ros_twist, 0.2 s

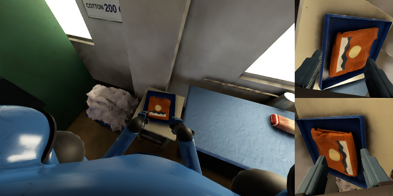R 398 -128 989, 59 9 -80, -81 0 -59, 57. L 398 85 990, 58 -9 -81, 81 0 59, 72. Base. Head 10 55. Camera 101 13 1682, 56 10 -82, 18 -98 0

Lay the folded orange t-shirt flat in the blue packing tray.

right_twist: {linear: {x: -0.021, y: -0.110, z: 0.031}, angular: {x: 0.00, y: 0.01, z: 0.01}}
right_gripper: {position: 0.089}
left_twist: {linear: {x: -0.021, y: 0.110, z: 0.030}, angular: {x: 0.00, y: 0.01, z: 0.00}}
left_gripper: {position: 0.094}
cmd_vel: {linear: {x: 0.000, y: 0.000}, angular: {z: 0.00}}
head: {pan: 0.00, tilt: 0.00}
